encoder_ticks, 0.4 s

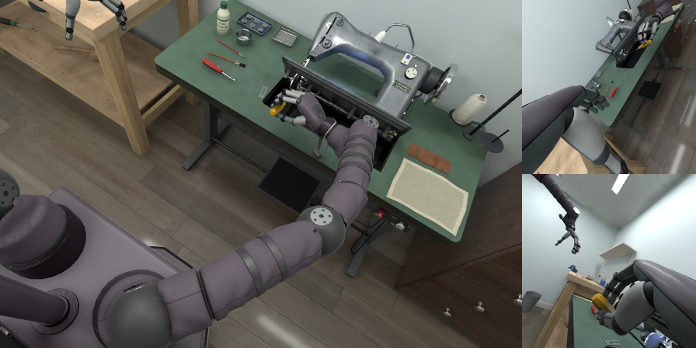R joints 33 74 53 48 23 74 -93, 712 -98 885, 0 83 -55, 21 54 81, 16, tips 14 25 140, 21 56 140, 3 55 141, -13 52 136, -27 53 121. L joints 29 1 15 103 10 45 -53, 519 378 1024, 0 0 -100, -88 48 0, 114, tips 15 25 137, 21 -109 140, 4 -110 141, -13 -110 136, -28 -109 119. Torso joints 458. Camera 80 -315 1646, 47 16 -87, 53 -84 14
2420,2895,2650,2593,2314,2891,985,16,14,25,140,21,56,140,3,55,141,-13,52,136,-27,53,121,2381,2065,2223,3221,2157,2556,1440,114,15,25,137,21,-109,140,4,-110,141,-13,-110,136,-28,-109,119,458

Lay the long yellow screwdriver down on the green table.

2422,2893,2650,2593,2314,2892,985,1,13,56,129,20,40,134,4,44,135,-12,48,134,-27,54,121,2381,2065,2223,3221,2157,2556,1440,114,15,25,138,21,-110,140,4,-110,141,-13,-110,136,-28,-111,118,458
